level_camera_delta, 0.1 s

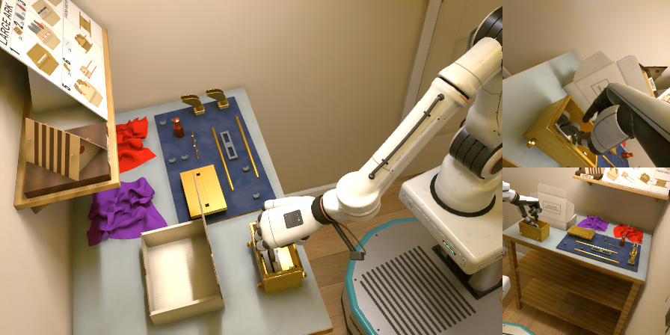R -11 1030 636, -22 92 33, -96 -15 -25, 9, tips 22 44 177, 22 89 178, 9 60 101, -14 57 91, -31 55 80. Camera 1136, -5 76 65, 100 6 0

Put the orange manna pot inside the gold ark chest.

R496475510499502500515t500491500i499510500m500500502r500500502l501500502
